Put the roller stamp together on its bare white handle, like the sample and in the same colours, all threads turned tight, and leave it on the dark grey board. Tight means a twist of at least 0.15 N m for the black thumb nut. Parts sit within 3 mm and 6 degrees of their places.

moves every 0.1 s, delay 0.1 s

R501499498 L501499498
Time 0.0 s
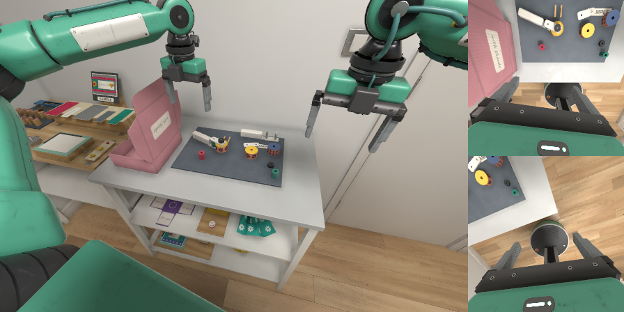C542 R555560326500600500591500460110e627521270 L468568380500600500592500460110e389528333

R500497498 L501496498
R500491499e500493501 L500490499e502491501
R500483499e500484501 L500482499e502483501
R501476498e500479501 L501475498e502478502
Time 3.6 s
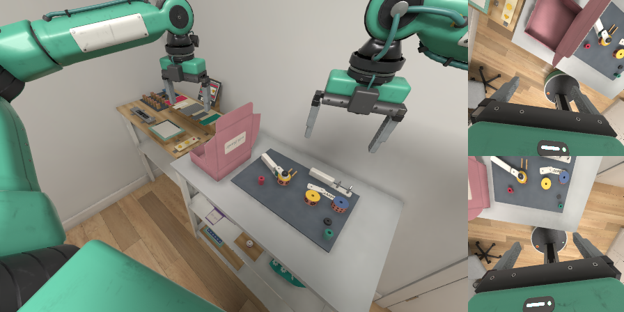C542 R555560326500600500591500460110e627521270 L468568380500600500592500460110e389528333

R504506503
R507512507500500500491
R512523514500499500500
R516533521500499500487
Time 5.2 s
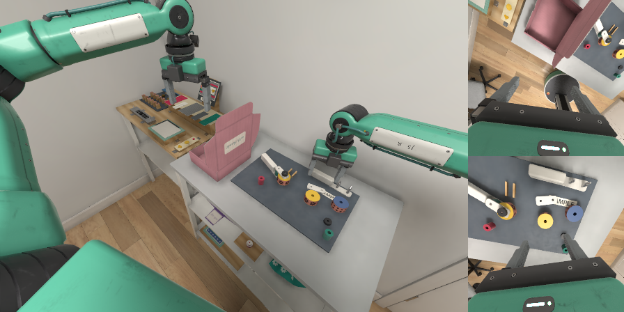C542 R577626357500600499593500463074e628557280 L468568380500600500592500460110e389528332

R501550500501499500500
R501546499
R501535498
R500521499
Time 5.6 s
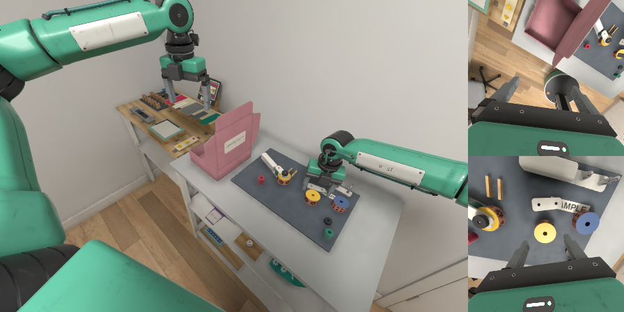C542 R578646358500600500593500464074e626567282 L468568380500600500592500460110e389527332

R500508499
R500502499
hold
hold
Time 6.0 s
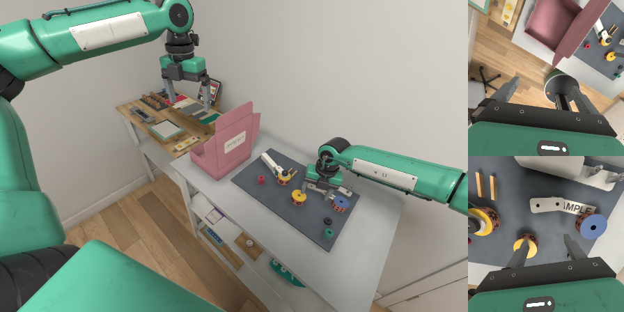C542 R578648358500600500593500464074e626568282 L468568380500600500592500460110e389527332

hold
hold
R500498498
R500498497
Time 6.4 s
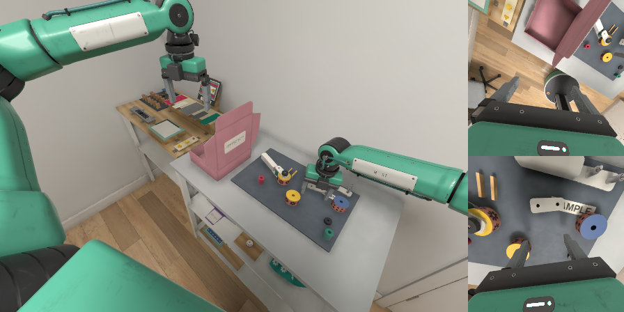C542 R577648358500600500593500464074e626568282 L468568380500600500592500460110e389527332

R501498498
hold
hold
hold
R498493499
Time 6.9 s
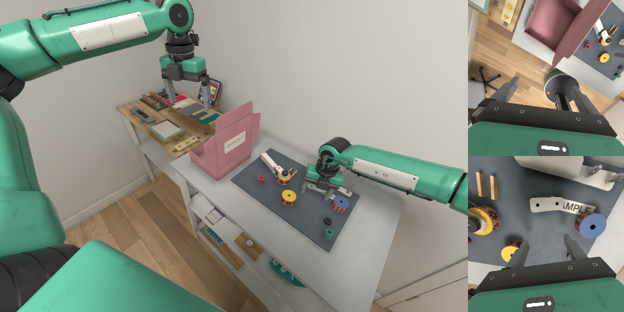C542 R578648358500600500593500464074e626568282 L468568380500600500592500460110e389527333

R493487499
R478488500
R462493500
R454497501
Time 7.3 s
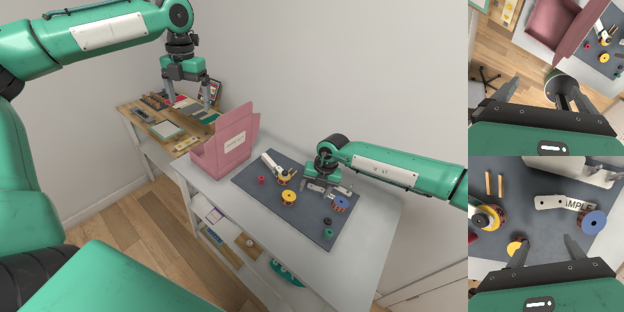C542 R571644358500600500593500464074e622566285 L468568380500600500592500460110e389527333

R456501501
R471507500
R487511499
R497508499
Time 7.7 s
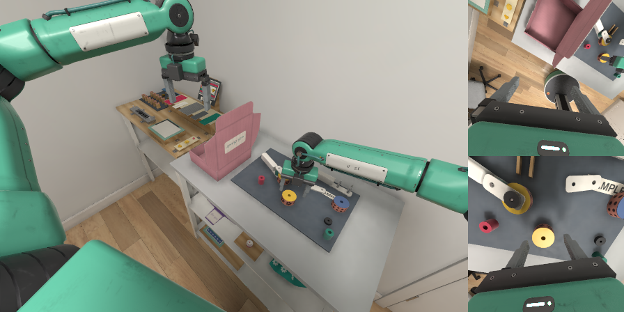C542 R556646359500600500593500464074e615569290 L468568380500600500592500460110e390527332

hold
hold
hold
R501502498
